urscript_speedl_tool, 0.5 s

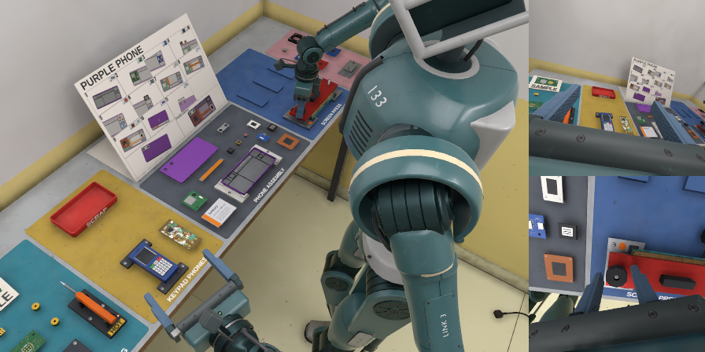R 169 940 1108, 0 100 0, 20 0 98, 43. L -99 725 398, -66 7 75, 74 -12 66, 110. Base. Camera 993, 5 75 66, 100 -6 0

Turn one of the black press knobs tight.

speedl(in_tool([0.000, 0.000, 0.000, 0.00, 0.00, -0.01]), a=5) # right
rq_move(209) # right
speedl(in_tool([0.000, 0.000, 0.000, 0.00, 0.00, 0.00]), a=5) # left
rq_move(0) # left
set_base([0.000, 0.000, 0.000])
